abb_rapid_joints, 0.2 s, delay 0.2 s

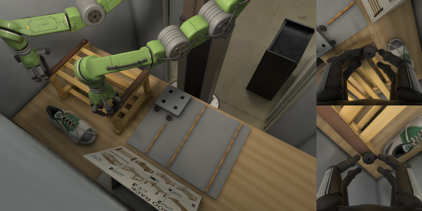R joints 26 47 12 45 132 131 56, 614 -458 212, 0 0 -100, 63 77 0, 40, tips 18 -28 147, 18 28 147, -18 28 147, -18 -28 147. L joints -29 37 30 37 132 130 -49, 585 -84 212, 0 1 -100, 86 -52 0, 41, tips 18 28 147, 18 -28 146, -18 -28 147, -18 28 146. Torso joints 831. Base. Camera 822 371 1024, -38 -31 -87, -57 82 -4
T_ROB_R: MoveAbsJ [26.0,47.0,11.8,45.3,132.2,131.1,55.5], vmax, fine, tool0;
T_ROB_R: g_MoveTo 39.9;
T_ROB_R: Set_thumb [18.1,-27.9,146.8];
T_ROB_R: Set_index [18.4,28.0,146.8];
T_ROB_R: Set_middle [-18.4,28.0,146.5];
T_ROB_R: Set_ring [-18.4,-28.0,146.5];
T_ROB_L: MoveAbsJ [-29.4,36.6,29.8,37.2,132.2,130.4,-49.1], vmax, fine, tool0;
T_ROB_L: g_MoveTo 40.7;
T_ROB_L: Set_thumb [18.5,28.4,147.0];
T_ROB_L: Set_index [18.4,-28.3,146.3];
T_ROB_L: Set_middle [-18.4,-27.6,146.7];
T_ROB_L: Set_ring [-18.4,27.7,146.4];
Set_torso [831.3];
Set_base [0.0,0.0,0.0];

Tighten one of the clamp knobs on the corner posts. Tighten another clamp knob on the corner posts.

T_ROB_R: MoveAbsJ [24.5,43.7,18.7,41.1,132.8,130.1,3.9], vmax, fine, tool0;
T_ROB_R: Set_thumb [18.1,-28.1,146.7];
T_ROB_R: Set_index [18.4,27.9,146.9];
T_ROB_R: Set_ring [-18.4,-28.0,146.4];
T_ROB_L: MoveAbsJ [-28.8,44.1,18.2,41.1,132.6,130.0,4.4], vmax, fine, tool0;
T_ROB_L: g_MoveTo 41.1;
T_ROB_L: Set_thumb [18.4,28.6,147.0];
T_ROB_L: Set_index [18.4,-28.4,146.3];
T_ROB_L: Set_middle [-18.4,-27.9,146.8];
T_ROB_L: Set_ring [-18.4,27.7,146.1];
Set_base [0.0,0.1,0.0];
